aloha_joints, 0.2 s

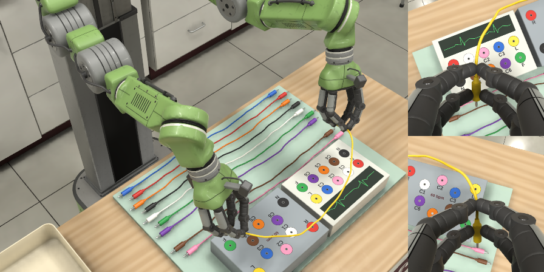R joints 6 35 46 28 42 -103 101, 752 -224 198, 41 13 -90, 29 -96 -1, 0, tips 18 -5 148, 18 6 148, -18 12 147, -18 -10 147. L joints 0 26 48 42 47 -113 106, 718 158 197, 39 -17 -91, -39 -92 0, 0, tips 18 7 147, 18 -6 147, -18 -10 147, -18 12 147. Torso joints 782. Base. Camera 1128 -628 1082, -50 44 -75, 67 75 -1
[0.004, 0.456, 0.833, 0.737, 0.818, -1.975, 1.853, 0.00, 0.018, 0.007, 0.147, 0.018, -0.006, 0.147, -0.018, -0.010, 0.147, -0.018, 0.012, 0.147, 0.103, 0.613, 0.809, 0.483, 0.736, -1.804, 1.764, 0.00, 0.018, -0.005, 0.148, 0.018, 0.006, 0.148, -0.018, 0.012, 0.147, -0.018, -0.010, 0.147, 0.782, 0.000, 0.000, 0.000]

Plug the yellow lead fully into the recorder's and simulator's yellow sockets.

[-0.070, 0.379, 0.836, 0.847, 0.640, -1.779, 1.981, 0.00, 0.018, -0.002, 0.143, 0.018, 0.007, 0.141, -0.018, 0.001, 0.142, -0.018, 0.001, 0.143, 0.069, 0.535, 0.821, 0.584, 0.579, -1.611, 1.891, 0.00, 0.018, 0.005, 0.143, 0.018, -0.007, 0.142, -0.018, 0.000, 0.142, -0.018, 0.001, 0.143, 0.782, 0.000, 0.000, 0.000]
